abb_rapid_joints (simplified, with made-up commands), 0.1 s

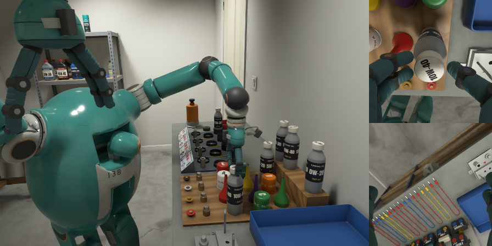R joints -14 147 44 71 -40 108 110, 388 -327 493, 0 0 -100, 0 100 0, 126, tips 0 -75 146, 12 74 147, -12 74 147. L joints 113 60 -100 97 -70 75 -4, 481 176 184, 0 1 -100, 52 -85 -1, 41, tips 0 29 146, 12 -28 147, -12 -29 147. Torso joints 478. Base. Camera 724 -546 572, -49 82 -29, 86 50 -4
T_ROB_R: MoveAbsJ [-13.9,147.5,44.0,70.6,-40.0,108.4,109.8], v10, fine, tool0;
T_ROB_R: g_MoveTo 126.1;
T_ROB_R: Set_thumb [0.0,-74.9,145.6];
T_ROB_R: Set_index [11.5,73.6,146.7];
T_ROB_R: Set_middle [-11.5,73.6,146.7];
T_ROB_L: MoveAbsJ [113.4,59.8,-100.2,97.2,-70.1,75.1,-3.8], v10, fine, tool0;
T_ROB_L: g_MoveTo 40.6;
T_ROB_L: Set_thumb [0.0,29.2,145.7];
T_ROB_L: Set_index [11.5,-28.2,146.8];
T_ROB_L: Set_middle [-11.5,-28.8,147.0];
Set_torso [478.2];
Set_base [0.0,0.0,0.0];

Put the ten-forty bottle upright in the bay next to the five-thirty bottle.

T_ROB_L: g_MoveTo 31.2;
T_ROB_L: Set_thumb [0.0,24.2,145.7];
T_ROB_L: Set_index [11.5,-23.2,146.8];
T_ROB_L: Set_middle [-11.5,-23.4,147.0];
Set_base [-0.3,0.0,0.0];
